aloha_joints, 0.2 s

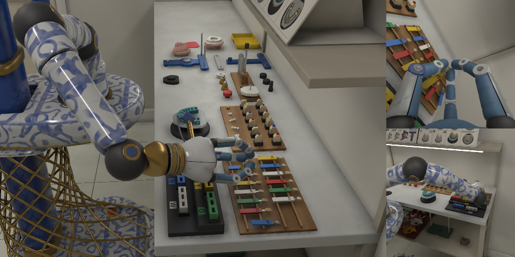R joints 96 61 37 80 52 61 -60, 452 -458 115, 93 28 -24, 36 -84 41, 8, tips 0 -13 146, 9 5 145, -11 6 146. Torso joints 454. Base. Camera 285 -1126 596, 8 85 -52, 100 -8 0
[1.668, 1.073, 0.647, 1.393, 0.914, 1.068, -1.048, 0.05, 0.000, -0.013, 0.146, 0.009, 0.005, 0.145, -0.011, 0.006, 0.146, 0.454, 0.000, 0.000, 0.000]

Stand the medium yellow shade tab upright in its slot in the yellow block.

[1.777, 1.131, 0.718, 1.489, 1.003, 1.087, -1.186, 0.04, 0.000, -0.012, 0.145, 0.009, 0.005, 0.145, -0.009, 0.005, 0.145, 0.454, 0.000, 0.000, 0.000]
